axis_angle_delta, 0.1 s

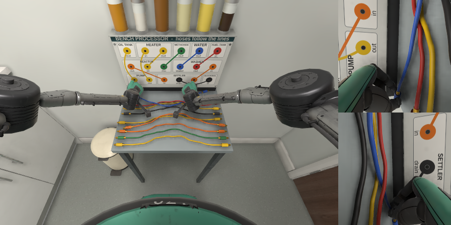R 643 -137 12, 42 -57 -70, 85 51 10, 0, tips 12 39 125, 16 54 126, 6 43 65, -10 41 58, -21 41 52. L 641 206 16, 40 59 -70, -87 49 -8, 1, tips 12 -36 124, 16 -59 125, 7 -45 63, -10 -42 56, -22 -41 51. Base. Head 0 50. Camera 102 1 578, 60 0 -80, 0 -100 0

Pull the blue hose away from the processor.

right position: -0.3 -0.3 0.0; rotation: 0.00 0.01 -1.00 1.5; gripper: 0.0; thumb: 0.5 1.9 -0.7; index: 0.4 -2.0 -0.8; middle: 0.0 0.1 -0.1; ring: 0.0 0.0 -0.1; little: 0.0 0.1 -0.1
left position: -0.8 -0.2 2.6; rotation: 0.00 0.01 1.00 2.0; gripper: 0.0; thumb: 0.2 -0.8 -0.2; index: 0.1 0.8 -0.2; middle: 0.0 0.0 -0.1; ring: -0.1 -0.1 -0.1; little: 0.0 -0.1 -0.1
base: 0.0 0.0 0.0
